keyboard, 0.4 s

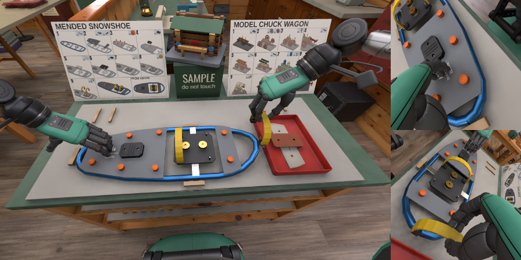R 204 316 311, 1 100 0, -100 1 -6, 16, tips 15 32 124, 23 62 125, 7 62 125, -10 42 56, -22 42 51. L -342 403 238, -24 97 -1, -97 -24 -6, 96, tips 15 29 114, 21 -122 114, 4 -122 115, -13 -123 111, -29 -119 90. Base. Head -3 43. Camera 1279, 1 78 63, 100 -1 0

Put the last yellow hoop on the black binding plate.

R> a91 f1 s23 q1 x15
